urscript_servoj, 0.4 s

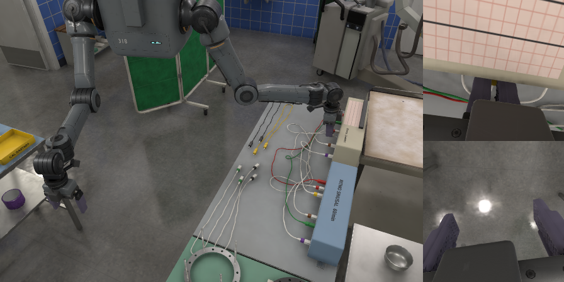R joints 29 -5 -10 67 3 -96 8, 585 -149 101, 0 0 -100, 0 -100 0, 94. L joints -1 21 101 71 5 -84 -29, -35 780 52, 3 13 -99, 97 -24 0, 11. Torso joints 591. Base. Camera 1197 503 996, -75 -17 -65, -19 98 -3
servoj([0.4976, -0.0853, -0.1679, 1.1729, 0.0563, -1.6774, 0.1322]) # right
rq_move(0) # right
servoj([-0.0104, 0.3713, 1.7701, 1.2347, 0.0801, -1.4745, -0.5141]) # left
rq_move(224) # left
set_torso([0.591])
set_base([0.000, 0.000, 0.0000])

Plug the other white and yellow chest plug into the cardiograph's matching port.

servoj([0.4992, -0.0862, -0.1681, 1.1708, 0.0565, -1.6765, 0.1326]) # right
servoj([-0.0103, 0.4136, 1.7705, 1.1773, 0.0784, -1.4587, -0.5119]) # left
rq_move(254) # left
set_base([0.000, 0.000, 0.0001])
